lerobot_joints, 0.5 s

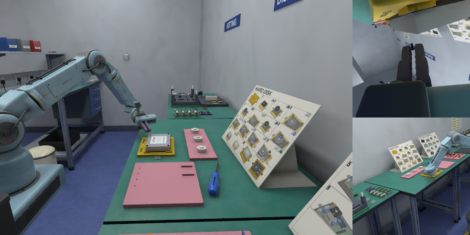R joints 28 59 -4 84 -86 107 -66, 414 -388 886, -82 -46 -35, 48 -87 1, 6. Torso joints 506. Base. Camera -508 -496 1219, 96 -3 -29, -3 -100 0
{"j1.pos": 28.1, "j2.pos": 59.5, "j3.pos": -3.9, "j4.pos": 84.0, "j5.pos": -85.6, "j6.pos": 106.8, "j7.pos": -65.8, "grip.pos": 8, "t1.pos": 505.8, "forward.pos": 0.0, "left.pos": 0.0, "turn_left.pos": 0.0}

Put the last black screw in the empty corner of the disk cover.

{"j1.pos": 26.9, "j2.pos": 61.7, "j3.pos": -5.1, "j4.pos": 81.1, "j5.pos": -86.1, "j6.pos": 108.5, "j7.pos": -68.3, "grip.pos": 0, "t1.pos": 505.7, "forward.pos": 0.0, "left.pos": 0.0, "turn_left.pos": 0.0}
